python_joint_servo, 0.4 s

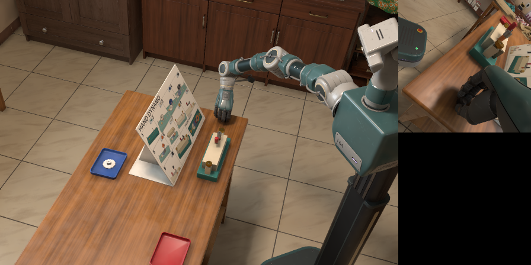R joints -7 72 -43 29 157 -78 -143, 175 -637 15, 0 -1 -100, 49 87 -1, 9, tips 15 33 124, 21 57 126, 3 55 126, -12 51 122, -27 53 109. Torso joints 805. Base. Camera 969 752 1481, -31 -64 -70, -92 38 6
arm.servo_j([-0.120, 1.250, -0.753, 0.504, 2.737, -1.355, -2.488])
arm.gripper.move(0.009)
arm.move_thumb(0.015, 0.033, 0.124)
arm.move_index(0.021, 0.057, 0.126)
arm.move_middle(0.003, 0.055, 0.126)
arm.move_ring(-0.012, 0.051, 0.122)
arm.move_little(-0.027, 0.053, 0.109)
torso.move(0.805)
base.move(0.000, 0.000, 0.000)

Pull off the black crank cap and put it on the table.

arm.servo_j([-0.136, 1.251, -0.726, 0.517, 2.721, -1.347, -2.484])
arm.gripper.move(0.013)
arm.move_thumb(0.015, 0.030, 0.125)
arm.move_index(0.022, 0.060, 0.126)
arm.move_middle(0.004, 0.058, 0.126)
arm.move_ring(-0.012, 0.053, 0.122)
arm.move_little(-0.027, 0.056, 0.109)
base.move(0.000, 0.000, 0.001)
